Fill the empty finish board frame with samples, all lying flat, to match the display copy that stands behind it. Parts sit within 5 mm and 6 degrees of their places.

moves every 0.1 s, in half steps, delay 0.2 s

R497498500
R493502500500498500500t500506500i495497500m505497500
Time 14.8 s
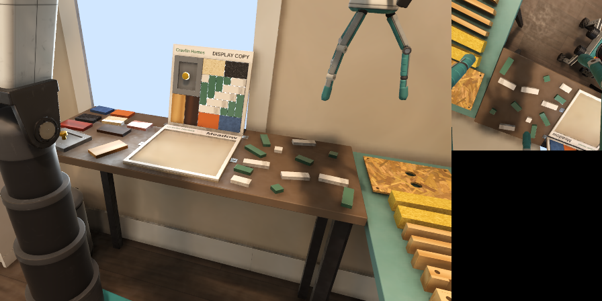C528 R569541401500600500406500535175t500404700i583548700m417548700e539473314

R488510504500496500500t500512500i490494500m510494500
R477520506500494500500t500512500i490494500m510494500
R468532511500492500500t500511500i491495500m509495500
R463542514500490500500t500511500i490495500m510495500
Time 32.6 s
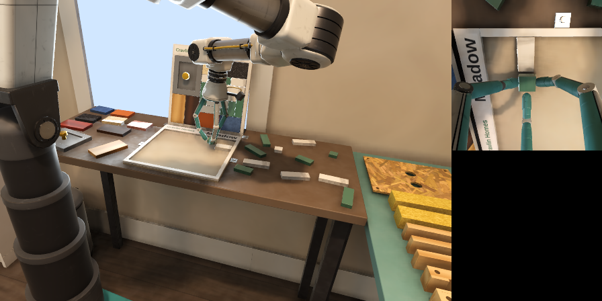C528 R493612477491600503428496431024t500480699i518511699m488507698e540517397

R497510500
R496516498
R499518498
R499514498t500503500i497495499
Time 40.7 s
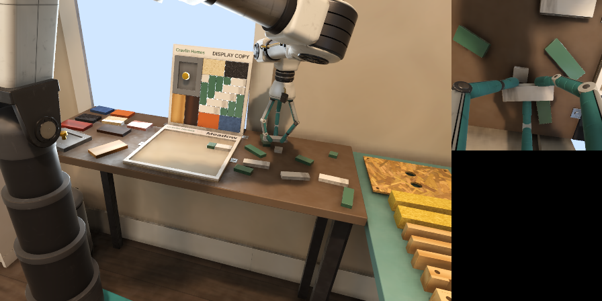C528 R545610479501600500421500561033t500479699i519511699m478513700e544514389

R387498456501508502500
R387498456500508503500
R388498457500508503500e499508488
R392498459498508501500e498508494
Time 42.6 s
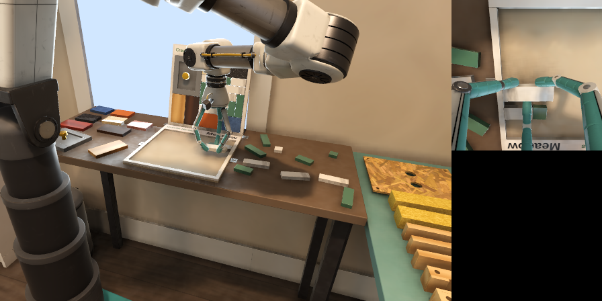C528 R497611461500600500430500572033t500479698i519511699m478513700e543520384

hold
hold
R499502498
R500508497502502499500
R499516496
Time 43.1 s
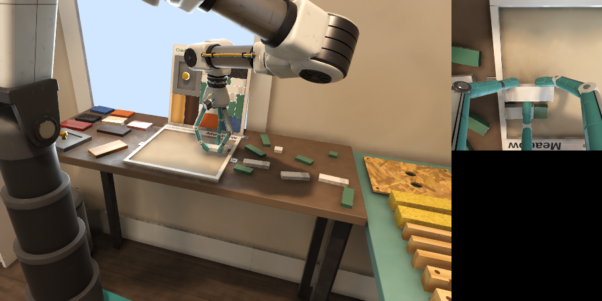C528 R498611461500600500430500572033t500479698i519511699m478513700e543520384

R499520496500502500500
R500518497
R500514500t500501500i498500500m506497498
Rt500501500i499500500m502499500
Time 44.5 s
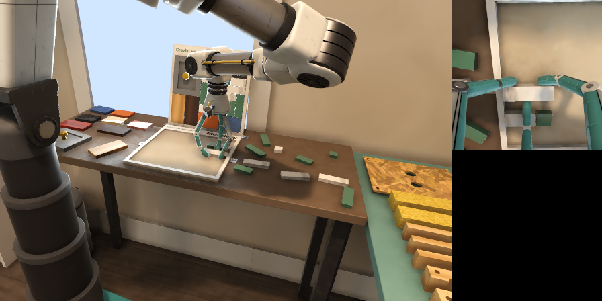C528 R498616461500600500431500573042t500474699i523513699m475515699e542522383

R496492491524498493500
R495492493530498491500
R494494495536500489500
R494494502529500492500
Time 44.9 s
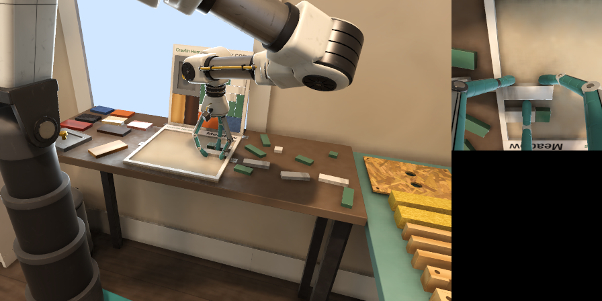C528 R498615460504599514430493571044t500472700i525514700m475514700e544522375

R497496512
R504498522
R506500525
R504500519
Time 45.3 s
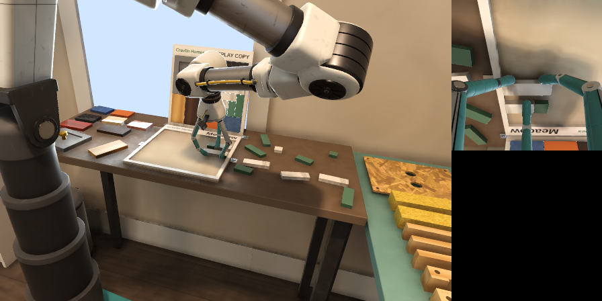C528 R498614462508596528430486570044t500472700i525514700m476514700e544523371

R500498514
hold
hold
R498498501
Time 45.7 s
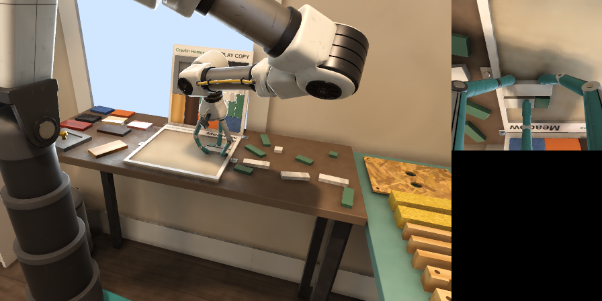C528 R499615466508596528430486570044t500472700i525514700m475514700e543524373

hold
hold
hold
R498490497
R498482494
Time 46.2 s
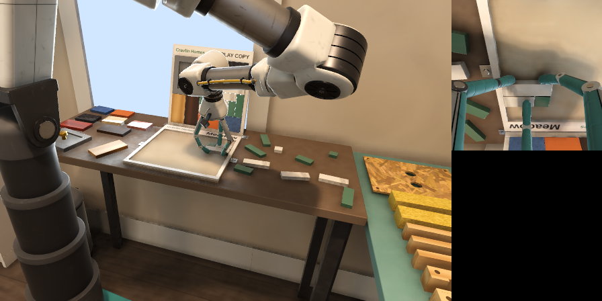C528 R499615466508596528430486570044t500472700i525514700m475514700e543524373

R501470494500498500500
R509464496497494500500t500498500i502501500m498501500
R526462496492488499500t500492500i506504500m493504500
R548464495489482498500t500487500i511507500m488507500
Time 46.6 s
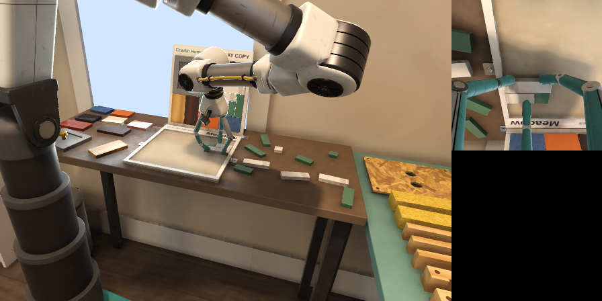C528 R500611466508596528429486569045t500471700i525514700m475514700e544522372

R576476492486478498500t500486500i512507500m487507500e523444481
R595488488486476498500
R611496487484476499500
R618498487486476500500
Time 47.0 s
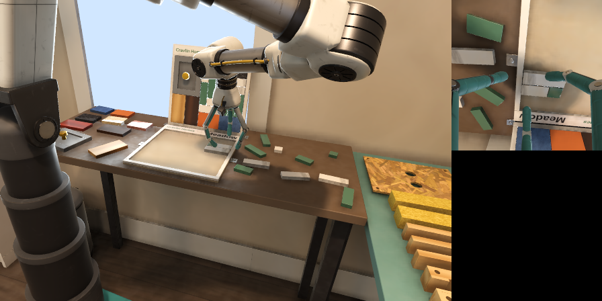C528 R512607464506598521420492560075t500456700i538522700m462522700e548513370

R623498486486476500500t500499500
R622498484486474500500
R622500484486474500500
R620500485487474502500
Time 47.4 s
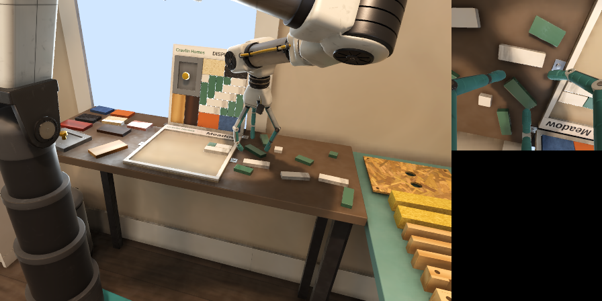C528 R535607461503599513412496547078t500455700i539522700m461522700e550507366

R618500487487476502500
R611502487487474502500
R593510490487474502500
R575516491487474502500
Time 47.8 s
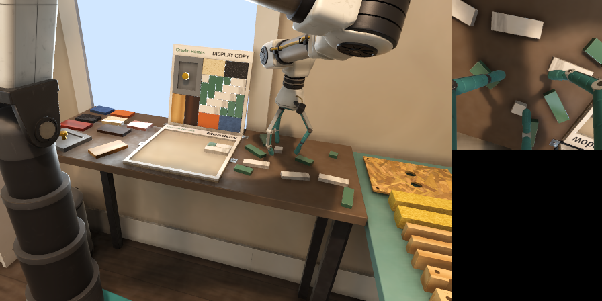C528 R556608458499600505406498533078t500454700i539522700m461522700e550505368

R553516494490478503500e495506541
R534512496491482501500
hold
hold
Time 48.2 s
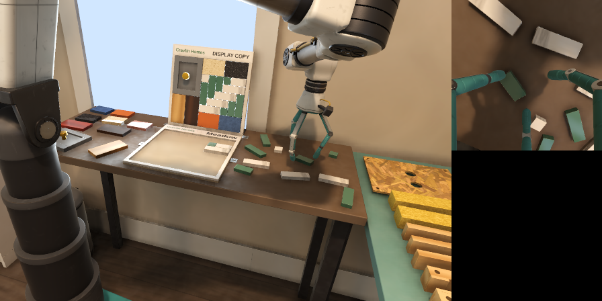C528 R568611457496600497402497519078t500454700i539522700m461522700e549506374

R499496498
R499496498
hold
R497500500
R498510501
R498520501500502500500
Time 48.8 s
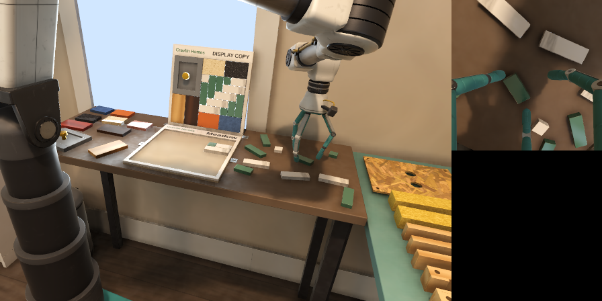C528 R569611457497600496402498517078t500454700i539522700m461522700e549506375

R498526501
R496524501
R497516500
R497510500
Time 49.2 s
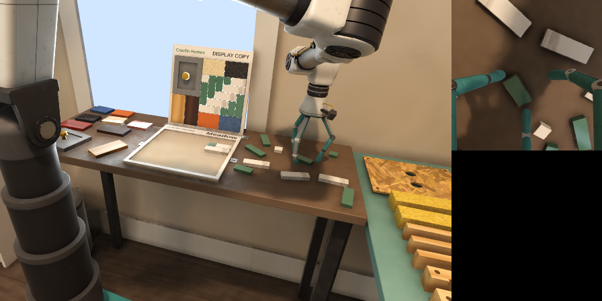C528 R569615457497600496402497518078t500454700i539522700m461522700e548508377

hold
hold
hold
Rt500506500i495497500m505497500
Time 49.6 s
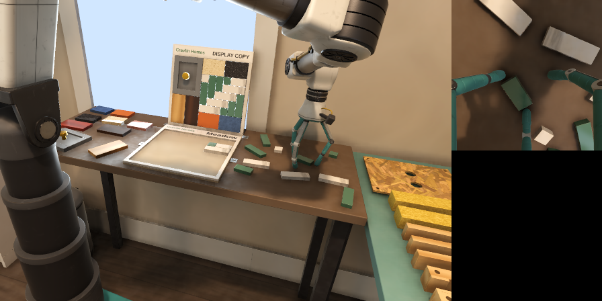C528 R569617457497600497402497518077t500454700i539522700m461522700e548509377

Rt500511500i490494500m510495500
Rt500512500m511494500
Rt500505499i494497499m506497499
Rt500503499i497498499m505496499
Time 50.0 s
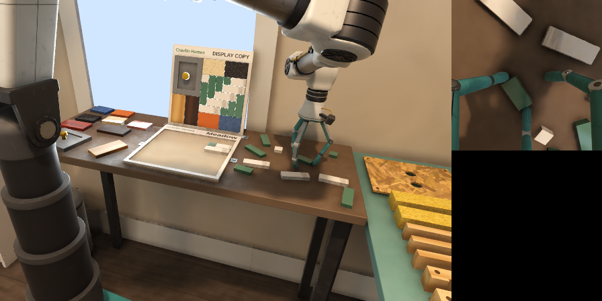C528 R569617457497600497402497518061t500463700i531518700m467519700e548509377

Ri498499499
R498494497t500505499i497498499m506494499
R498486497
R494476499500502500500
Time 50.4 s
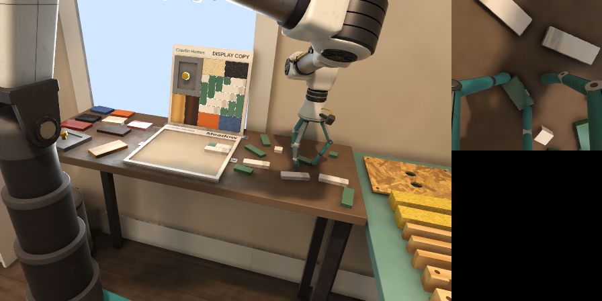C528 R569618457497600497402497518057t500463699i527516699m468520700e548509377

R491464501500504500500
R479462505500512500500
R463466507500522500500
R438476513502530499500
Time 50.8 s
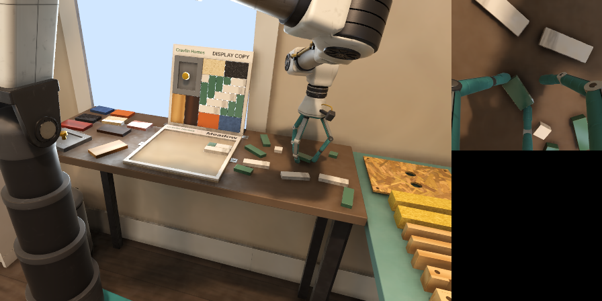C528 R568613457497600497402497521056t500464699i526515698m469520700e549507376

R416486516500534500500m504493499
R399494521500536500500
R389496523500536500500
R384496524500536500500e494512519
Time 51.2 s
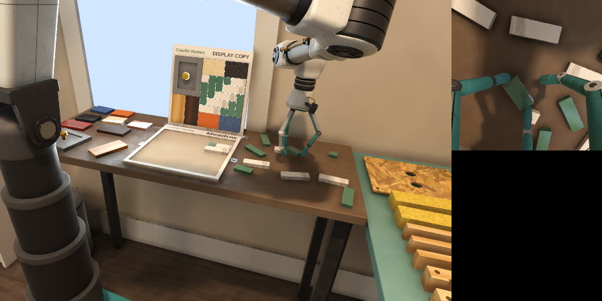C528 R555610460496600498409498541056t500464699i526515698m468519700e549508375

R381498523500536500500e493512525
R383498525500536500500
R381498526500538500500
R383496525501538502500
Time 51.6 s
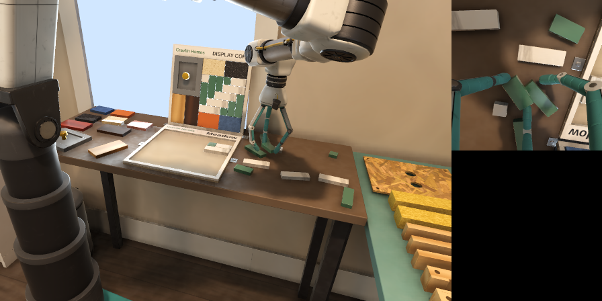C528 R534610465496600498420498560056t500464699i526515698m468519700e547510379

R381496523501538502500
R381498523501536502500
R383498525500536500500
R384498524500536500500e473528549
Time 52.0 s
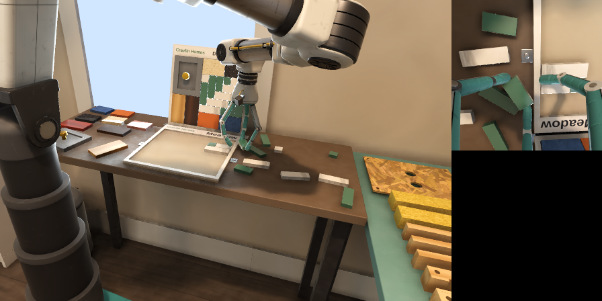C528 R512610470496600500437498577056t500464699i526515698m468519700e544515386

R389496523501536502500
R402496521501538502500
R416498516500538503500
R438500513500534500500
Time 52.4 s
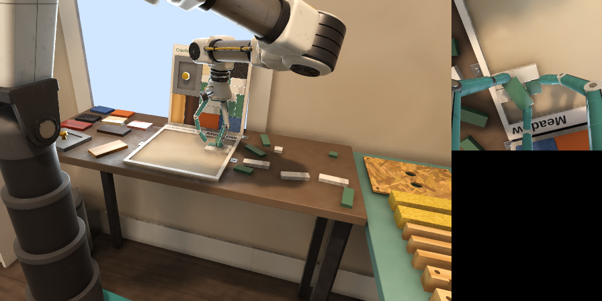C528 R493610474495600501456497590056t500464699i526515698m468519700e539521395

R454504508500528500500
R472504503500520500500
R486502500
hold
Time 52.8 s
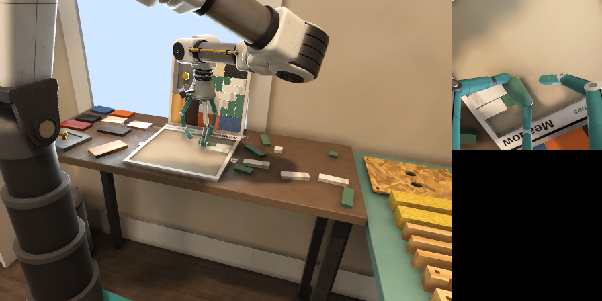C528 R483611476495600501474498596056t500464699i526515698m468519700e535525399

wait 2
R499502498500502500500
R496510498
R496516498500502500500
R496520498
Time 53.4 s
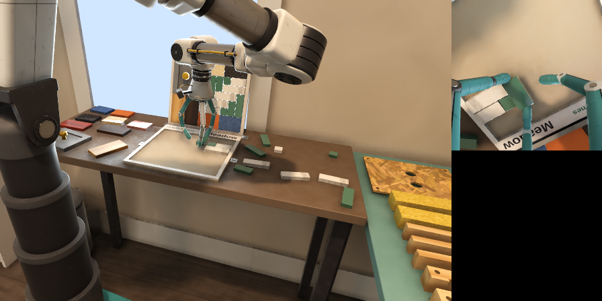C528 R483612477495600501476498597056t500464699i526515698m468519700e535526399

R499518498
R502514499t500503500m503495499
R502508499t500501500m501498500
Rt500499500m499500500
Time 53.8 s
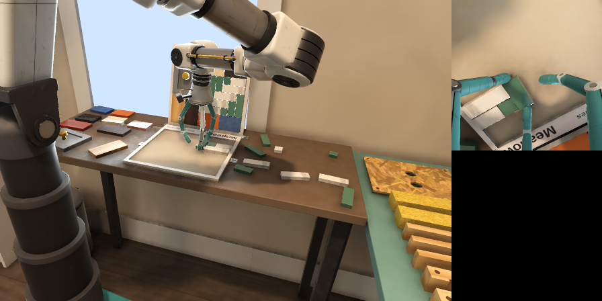C528 R483615476495600501476498597056t500464699i526515698m468519700e534527399

Rt500499500i501501500m499501500
Rt500498500i502501500m498501500
R497498500t500498500i503502500m497501500
Rt500496500i504502500m495502500
Rt500498500m495502500
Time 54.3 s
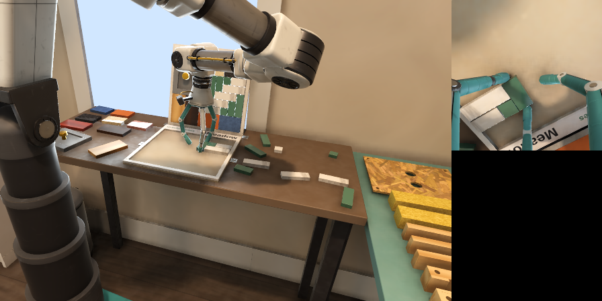C528 R483616476495600501476497597059t500461699i527515698m467520699e534528399

Rm496502500
Rt500501500
Rm498502501
hold
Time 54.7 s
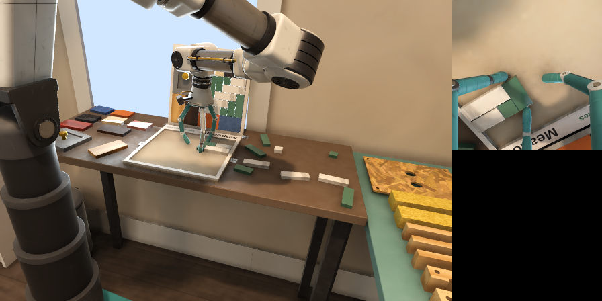C528 R483616476495600501476497597067t500459699i530517698m462522700e534528399

hold
R499490498m499501500
R499482498
R502470499502498499500i503502501m501499500
R507464495502494499500t500498500i507504501m500499500
R522462489503486498500t500492500i511507501m496502500
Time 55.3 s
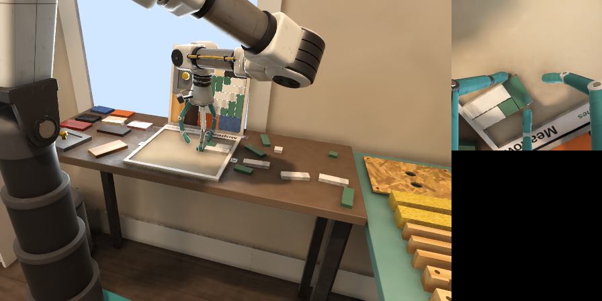C528 R484614476495600502476497597068t500459699i531517698m462523700e534527398

R540464481505480497500t500486500i514508500m490505499
R562474473507476495500t500485500i514508500m488507500e538462450
R579484466507474495500
R591494462507472495500
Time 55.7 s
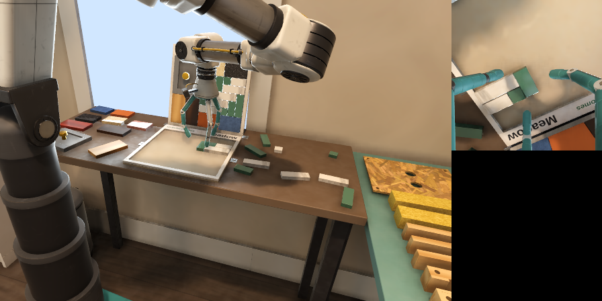C528 R490608474497600504466495594095t500446699i546526699m453527699e539522393

R597496460507472495500
R600496458508472494500
R600496458507472493500
R597496460507472493500
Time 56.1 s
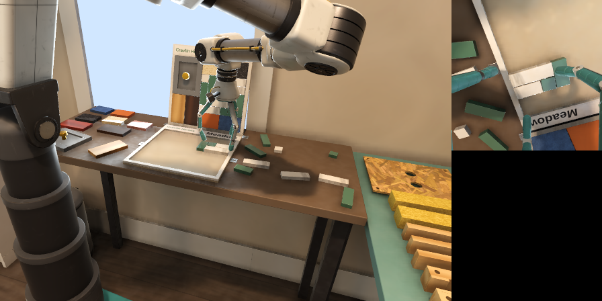C528 R508607467499600508449492586104t500442699i550529699m450530700e546515379

R590500465507472493500
R578508469507472493500
R562516473507474493500
R544518479504476492500
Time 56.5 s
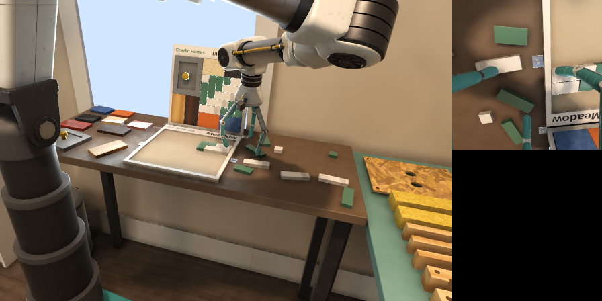C528 R526607461501599513435491575104t500442699i550529699m450530700e549509367

R527512486505482494500
R513506493502488496500
hold
hold
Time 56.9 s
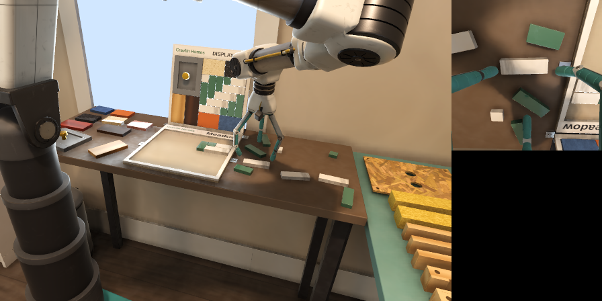C528 R532610458503599516425491566104t500442699i550529699m450530700e550507362

hold
R499510498
R499522498
R499528498e497508507
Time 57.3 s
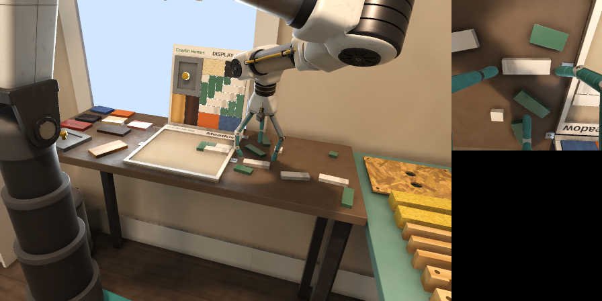C528 R533611458503599516425492566104t500442699i550529699m450530700e549508363

R497524500e499504506
R497516500
R497510500
R497504500
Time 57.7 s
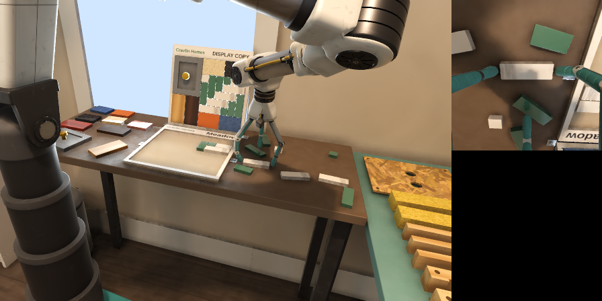C528 R533616458503599516425492566104t500442699i550529699m450530700e549509364

hold
hold
Rt500505500i495497500m504497499
Rm508495499
Rt500505500m504497500
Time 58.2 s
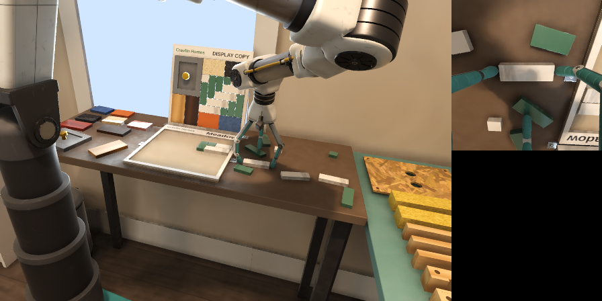C528 R533617458503599516425492566102t500442699i550529699m450529700e549509364

Rt500501500i499500500m504497500
Rt500505500i494496500m504498500
hold
R497494500t500506500i493495500m504498500
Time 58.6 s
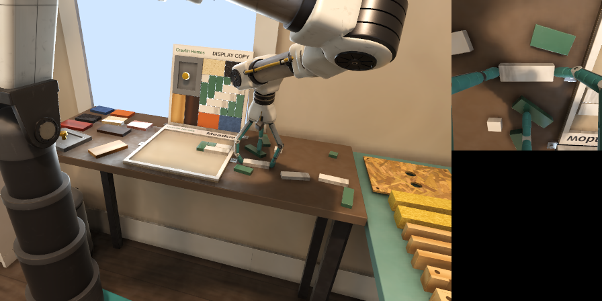C528 R533617458503599516425492566093t500446699i547527699m457525699e549510364

R499486498t500506500m503498500
R497476500i494494500
R493466500
R481464504
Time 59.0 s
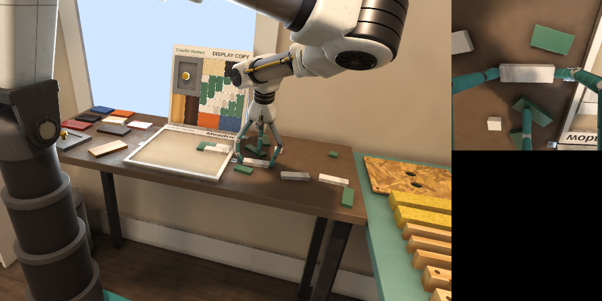C528 R533615458503599516425492566088t500447700i545528699m461522699e549509364

R466468507500502500500
R443476514500504500500
R422486519
R406494523499504498500
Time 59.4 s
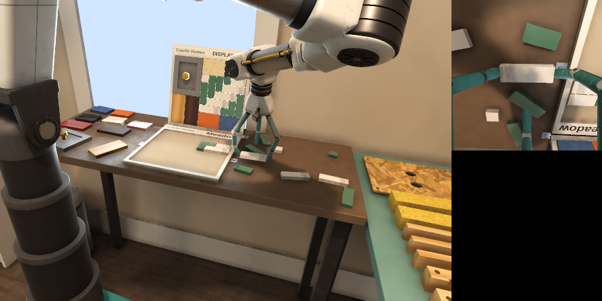C528 R527610459503599516426492566087t500447700i545528699m461522699e549508365

R396498523500504500500
R394498524500504500500i495493500
R397496525500504500500e481532556
R408498522500504500500e481528553
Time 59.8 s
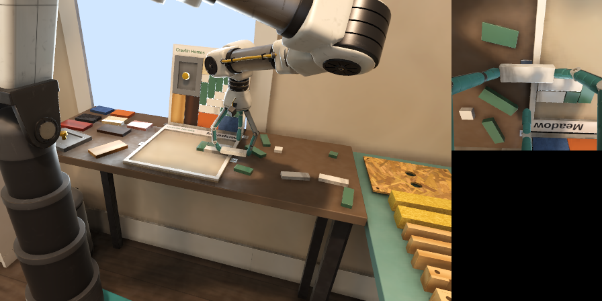C528 R510610464504599516427492568087t500447700i545528699m461522699e547515374

R422498519500504500500
R441500513500504500500
R459502508500504500500
R474504504
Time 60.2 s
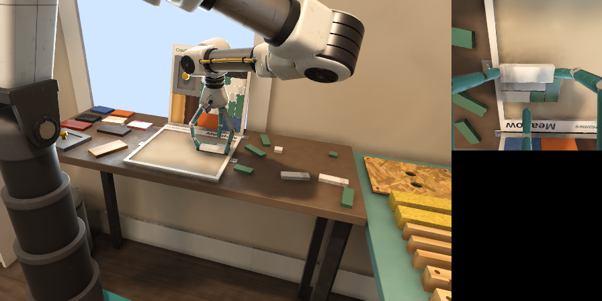C528 R496610468504599515429492570088t500447700i545528700m461522699e543520383

hold
hold
hold
R497502500i496492500
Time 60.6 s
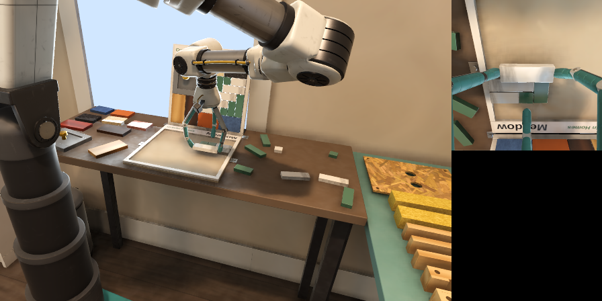C528 R492611468504599515430492571088t500447700i545528700m461522699e542522385

R497508500
R496516498
R496520498
R497518500i494494499
R498514504502500499500t500504500i495495500
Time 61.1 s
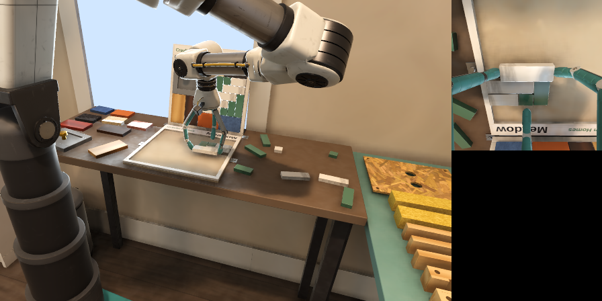C528 R492613468504599515430492571088t500447700i547527700m461522699e541523385

Rt500501500i498498500
Rt500499500i501500500m499500500
Rt500499500i502501500m499501500
Rt500499500i502501500m498501500
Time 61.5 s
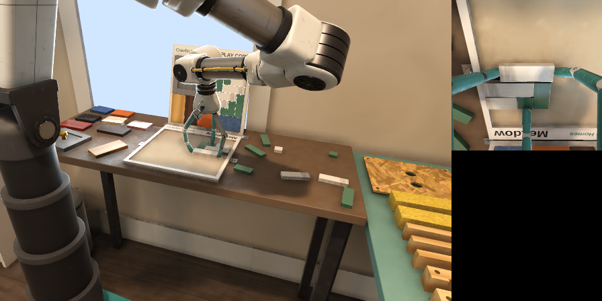C528 R492615469504599516430492571089t500446700i547527700m461522699e541524385

Rt500498500i503502500m497502500
Rt500495500i505503500m494504500
Rt500496500i506504500m491505500
Rt500499500i507504500
hold
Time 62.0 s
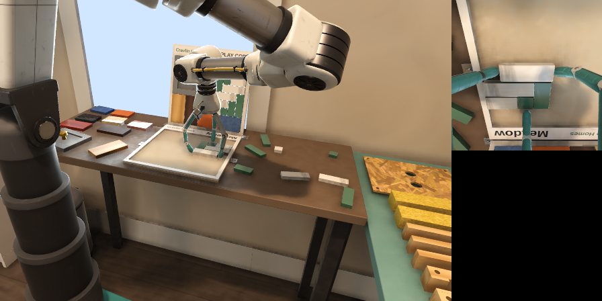C528 R492615469504599516430492571099t500441700i549529699m455526699e541524385

Ri505503500m498501500
Rt500501500i505502500
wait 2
R497492500i503501501
R499482498
R502470499500498500500i500499500
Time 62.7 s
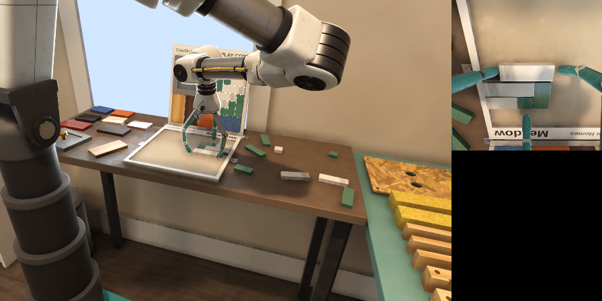C528 R492615469504599516430492571106t500442700i555532699m450529699e541524385

R510464500497494502500t500496500i500500499m496502500
R528464502492488503500i498499500
R548468502486482505500
R574478504483476507500i498499500
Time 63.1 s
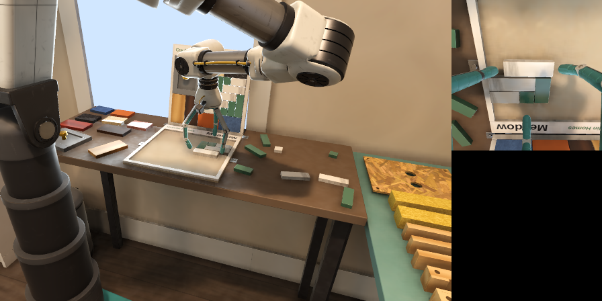C528 R495610469503599514427492568111t500439700i555532699m448530699e542521385

R594488504483474510500
R604494504484474509500
R605498506485474510500e510468503
R594506504485472510500
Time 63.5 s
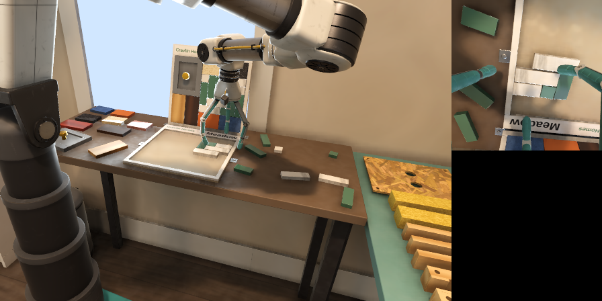C528 R510607469496600504418495557110t500438700i553531699m447530699e545514383

R577514504485474510500
R554516503487476509500
R534512503489482508500
R516504501493488505500
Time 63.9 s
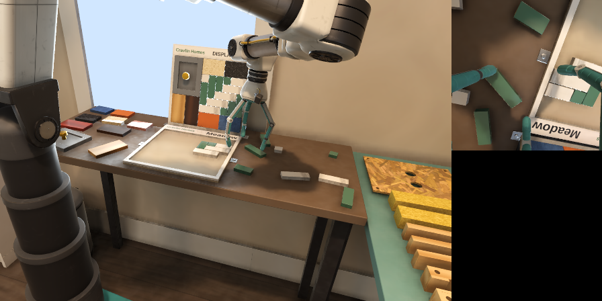C528 R525610469489599494410493544110t500438700i553531699m447530699e545511387

hold
hold
hold
hold
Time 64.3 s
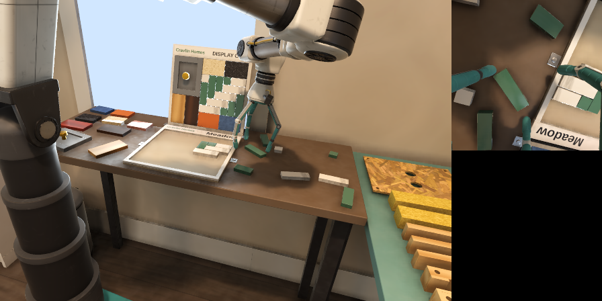C528 R527611470487599490408492539110t500438700i553531699m447530699e544512389

R499510498
R499520496
R498526497
R496524498
R497518500
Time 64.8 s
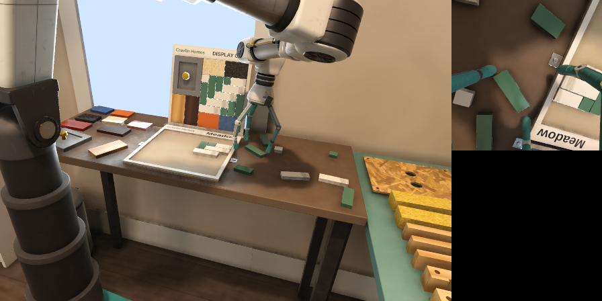C528 R527613469487599490408492539110t500438700i553531699m447530699e544513389

R497512500
hold
hold
hold
